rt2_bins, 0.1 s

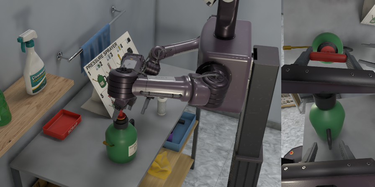R 405 -126 935, 20 72 -67, 96 -27 0, 56. L 451 12 1024, 30 -7 -95, -25 -97 0, 80. Base. Camera 77 1443 2220, 16 -79 -60, -98 -20 1

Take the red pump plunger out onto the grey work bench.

0 128 128 128 128 128 128 125 128 128 128 128 128 128 161 128 128 128
